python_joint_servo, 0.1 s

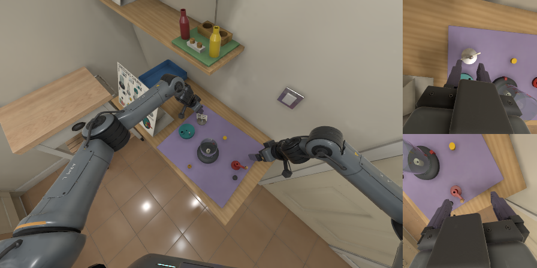R joints 55 59 -62 118 -78 -22 105, 455 -246 1065, 26 17 -95, 56 -83 0, 94. L joints 72 16 -76 52 -61 -15 77, 689 86 1031, 32 -25 -92, -63 -78 0, 37. Torso joints 653. Base. Camera 221 8 1684, 43 6 -90, 13 -99 0
right.servo_j([0.967, 1.030, -1.078, 2.051, -1.358, -0.381, 1.834])
right.gripper.move(0.094)
left.servo_j([1.256, 0.280, -1.328, 0.907, -1.070, -0.266, 1.344])
left.gripper.move(0.037)
torso.move(0.653)
base.move(0.000, 0.000, 0.000)

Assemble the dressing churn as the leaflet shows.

right.servo_j([0.968, 1.032, -1.077, 2.050, -1.359, -0.380, 1.833])
left.servo_j([1.261, 0.240, -1.336, 0.843, -1.054, -0.253, 1.322])
